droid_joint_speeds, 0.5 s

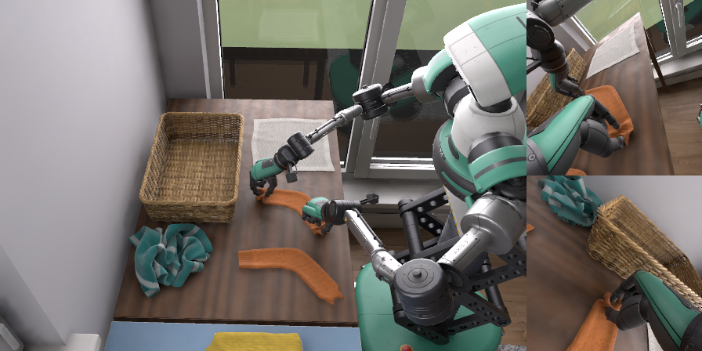R joints 52 29 -57 94 20 -76 56, 589 -111 15, 0 0 -100, 100 -7 0, 2, tips 15 34 124, 16 60 126, 6 43 74, -10 40 66, -21 39 59. L joints 86 47 -106 118 56 -35 21, 419 7 16, 2 -2 -100, -46 89 -2, 8, tips 15 -27 125, 16 -56 126, 6 -43 75, -10 -40 66, -21 -39 59. Torso joints 230. Base. Camera 559 892 1141, 2 -69 -72, -100 -3 0

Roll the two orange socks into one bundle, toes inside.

[0.00, 0.00, 0.00, 0.00, 0.00, 0.00, 0.00, 1.00, 0.001, 0.016, 0.000, 0.002, -0.016, -0.002, 0.000, 0.000, 0.000, 0.000, 0.000, 0.000, 0.000, 0.000, 0.000, 0.00, 0.00, 0.00, 0.00, 0.00, 0.00, 0.00, 1.00, 0.000, -0.012, 0.000, 0.003, 0.011, -0.001, 0.000, 0.000, 0.000, 0.000, 0.000, 0.000, 0.000, 0.000, 0.000, 0.000, 0.000, 0.000, 0.000]
